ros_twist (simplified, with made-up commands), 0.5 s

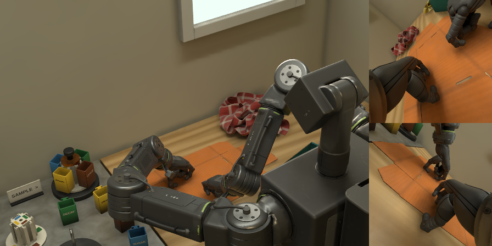R 437 38 3, 17 0 -99, 99 0 17, 30, tips 13 9 91, 13 68 91, 5 37 62, -8 34 56, -18 33 50. L 564 67 -1, 1 -1 -100, -14 99 -1, 17, tips 14 -18 90, 14 -60 91, 5 -37 62, -8 -34 56, -18 -33 50. Base. Camera -640 782 1186, 70 -43 -57, -55 -83 -5

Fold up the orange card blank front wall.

right_twist: {linear: {x: 0.007, y: 0.000, z: 0.032}, angular: {x: 0.00, y: 0.00, z: 0.00}}
right_gripper: {position: 0.017}
right_thumb: {thumb_x: -0.001, thumb_y: 0.003, thumb_z: 0.000}
right_index: {index_x: 0.000, index_y: 0.000, index_z: 0.000}
right_middle: {middle_x: 0.000, middle_y: 0.000, middle_z: 0.000}
right_ring: {ring_x: 0.000, ring_y: 0.000, ring_z: 0.000}
right_little: {little_x: 0.000, little_y: 0.000, little_z: 0.000}
left_twist: {linear: {x: 0.000, y: 0.000, z: 0.000}, angular: {x: 0.00, y: 0.00, z: 0.00}}
left_gripper: {position: 0.029}
left_thumb: {thumb_x: 0.001, thumb_y: 0.001, thumb_z: 0.002}
left_index: {index_x: 0.000, index_y: -0.002, index_z: 0.000}
left_middle: {middle_x: 0.000, middle_y: 0.000, middle_z: 0.000}
left_ring: {ring_x: 0.000, ring_y: 0.000, ring_z: 0.000}
left_little: {little_x: 0.000, little_y: 0.000, little_z: 0.000}
cmd_vel: {linear: {x: 0.000, y: 0.000}, angular: {z: 0.000}}
